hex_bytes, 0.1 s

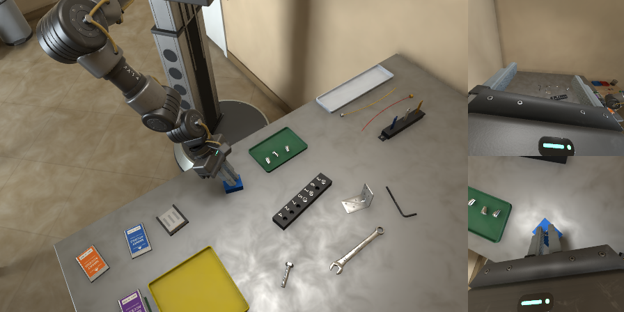R -83 825 539, 46 87 -18, -37 0 -93, 10. L 166 315 966, 37 7 -93, -93 3 -37, 110. Camera 862, -8 80 60, 100 9 0

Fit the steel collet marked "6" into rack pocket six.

83A80079A800800800FF6800800800800800800000
